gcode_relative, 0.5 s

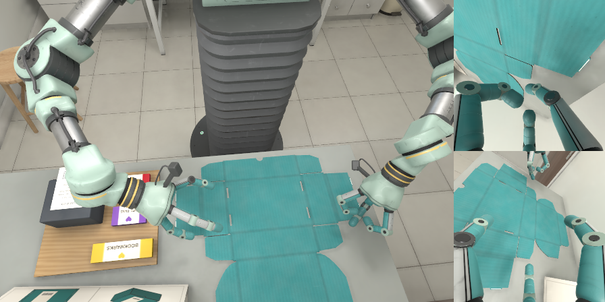R 574 -172 132, 22 82 -53, 97 -22 7, 127, tips 0 -72 147, 62 36 147, -62 36 147. L 608 202 54, 44 -37 -82, -51 65 -57, 9, tips 0 0 147, 16 -9 109, -16 -10 108. Base. Camera 708 -139 697, -46 5 -89, 10 100 1

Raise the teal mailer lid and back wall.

T1 G91 G1 X5.7 Y1.7 Z-23.9 A0.0 B0.0 C0.0 S89.7
T1 M100 (thumb) 0.0 11.5 -0.1
T1 M100 (index) -10.1 -6.0 -0.3
T1 M100 (middle) 10.1 -6.0 -0.3
T2 G91 G1 X1.2 Y-0.3 Z-6.2 A0.0 B0.0 C0.0 S9.3
